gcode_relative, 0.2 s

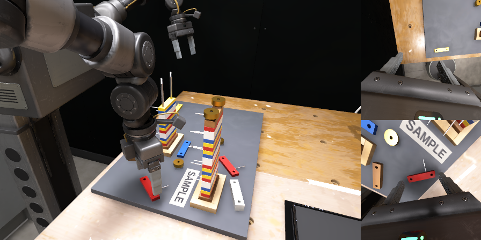R 446 -235 58, 4 3 -100, 66 -75 0, 89. L 425 347 219, 27 -13 -96, -44 -90 0, 89. Base. Camera 612 -628 436, -19 86 -48, 98 21 -1

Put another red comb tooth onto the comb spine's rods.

T1 G91 G1 X0.5 Y-0.1 Z-14.4
